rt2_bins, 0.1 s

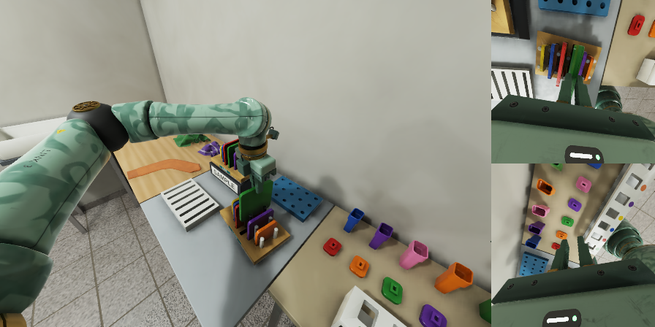R 450 -304 284, 0 -1 -100, -98 -21 0, 18. L 520 128 206, 9 -9 -99, -56 -83 2, 8. Base. Head 21 35. Camera 181 32 534, 76 30 -57, 36 -93 0

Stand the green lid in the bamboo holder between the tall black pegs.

0 128 128 128 128 128 128 214 128 128 116 128 128 128 255 128 128 128 128 128
